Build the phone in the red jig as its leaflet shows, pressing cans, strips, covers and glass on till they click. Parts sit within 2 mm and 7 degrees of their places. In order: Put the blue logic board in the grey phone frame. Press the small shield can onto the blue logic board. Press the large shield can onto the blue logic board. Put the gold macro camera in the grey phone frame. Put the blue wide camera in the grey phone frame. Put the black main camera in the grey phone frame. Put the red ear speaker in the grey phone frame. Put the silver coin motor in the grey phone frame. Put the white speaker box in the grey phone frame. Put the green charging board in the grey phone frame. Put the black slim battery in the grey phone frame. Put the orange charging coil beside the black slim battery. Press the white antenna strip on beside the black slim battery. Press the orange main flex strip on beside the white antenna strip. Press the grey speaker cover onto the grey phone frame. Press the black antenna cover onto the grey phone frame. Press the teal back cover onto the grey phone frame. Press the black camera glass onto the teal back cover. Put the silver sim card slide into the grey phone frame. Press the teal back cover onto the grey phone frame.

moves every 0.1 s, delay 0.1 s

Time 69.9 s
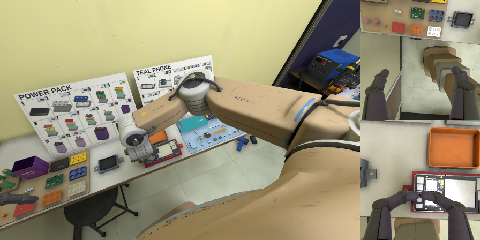C549 R463646317487594531592500539004t500489630i500510631e514554315 L396593254500600500586500551126t500575646i500426647e378501207 E470550

hold
Rt500498500i500503500
hold
hold
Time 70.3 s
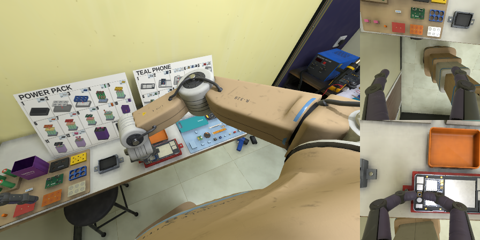C549 R463646317487594531592500539010t500486630i500513631e514554315 L396593254500600500586500551126t500575646i500426647e378501207 E470550

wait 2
R502493499t500501500i500499500
R503487500
R510486502
R520488506
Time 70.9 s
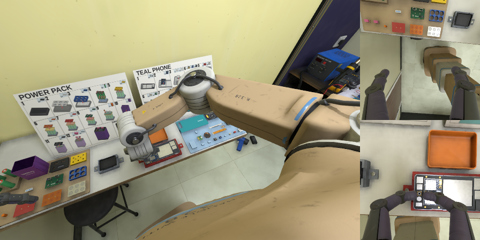C549 R463644317487594531592500539010t500487630i500513631e514552316 L396593254500600500586500551126t500575646i500426647e378501207 E470550

R537490512e526486523
R553492516t500499500i500501500e537482528
R562494518e547486528
R564495519e554490525
